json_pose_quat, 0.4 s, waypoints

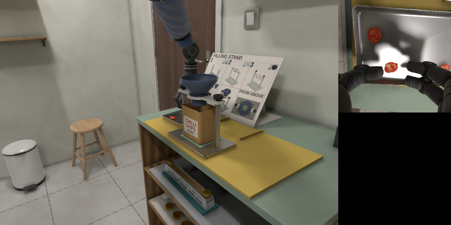R 1038 -140 39, -1 1 -100, -93 37 1, 39, tips 0 -31 159, 15 30 160, -15 30 160. Base. Camera 139 -618 386, 78 53 -34, 54 -84 -5
{"arm": {"position": [1.038, -0.140, 0.039], "rotation": [0.002, 0.559, -0.829, -0.006], "gripper": 0.039, "thumb": [0.000, -0.031, 0.159], "index": [0.015, 0.030, 0.160], "middle": [-0.015, 0.030, 0.160]}, "base": [0.000, 0.000, 0.000]}

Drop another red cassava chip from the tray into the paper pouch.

{"arm": {"position": [1.041, -0.142, 0.040], "rotation": [0.000, 0.560, -0.829, -0.001], "thumb": [0.000, -0.031, 0.158]}}
